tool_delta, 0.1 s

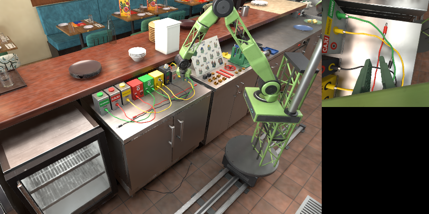R 199 953 1578, 21 92 33, 90 -4 -44, 21. Base. Camera 1913, -1 61 79, 100 1 0

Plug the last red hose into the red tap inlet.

R528526522494500518500
